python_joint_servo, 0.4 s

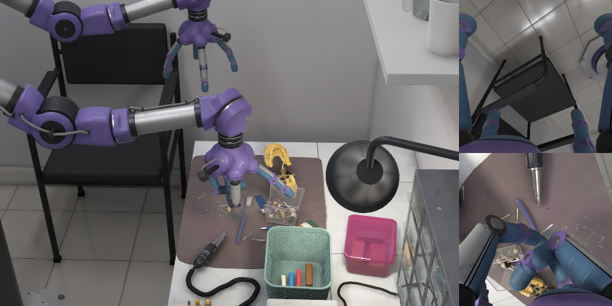R joints 49 9 48 43 -120 -55, 734 -380 86, -1 -7 -100, 1 100 -7, 0, tips 0 -3 163, -26 0 113, 0 9 165, -146 0 157. L joints 49 0 55 47 -131 138, 736 258 130, 0 0 -100, 0 -100 0, 195, tips 0 110 179, 110 0 179, 0 -110 179, -110 0 179. Camera 533 -1718 1186, 12 81 -57, 99 -16 -2
right.servo_j([0.854, 0.157, 0.831, 0.747, -2.088, -0.965])
right.gripper.move(0.000)
right.move_thumb(0.000, -0.003, 0.163)
right.move_index(-0.026, 0.000, 0.113)
right.move_middle(0.000, 0.009, 0.165)
right.move_ring(-0.146, 0.000, 0.157)
left.servo_j([0.850, 0.000, 0.964, 0.829, -2.283, 2.400])
left.gripper.move(0.195)
left.move_thumb(0.000, 0.110, 0.179)
left.move_index(0.110, 0.000, 0.179)
left.move_middle(0.000, -0.110, 0.179)
left.move_ring(-0.110, 0.000, 0.179)

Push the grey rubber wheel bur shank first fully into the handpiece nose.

right.servo_j([0.875, 0.160, 0.780, 0.762, -2.038, -1.465])
right.move_thumb(0.000, 0.000, 0.161)
right.move_middle(0.000, 0.007, 0.163)
left.servo_j([0.851, 0.000, 0.962, 0.829, -2.282, 2.399])
